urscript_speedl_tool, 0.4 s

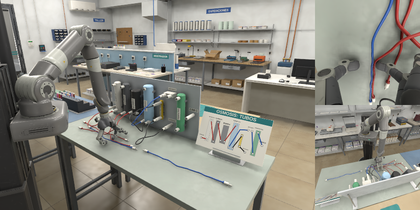R -323 665 1265, 9 100 0, 61 -5 79, 41, tips 0 -33 157, 30 125 157, 0 32 160, -30 125 157. Base. Camera 670, 0 31 95, 100 1 0

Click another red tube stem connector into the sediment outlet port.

speedl(in_tool([0.011, -0.104, -0.005, 0.00, 0.00, 0.00]), a=5)
rq_move(184)
set_thumb([0.000, -0.003, 0.001])
set_index([0.000, 0.000, 0.000])
set_middle([0.000, -0.003, 0.000])
set_ring([0.000, 0.000, 0.000])
set_base([0.000, 0.000, 0.000])
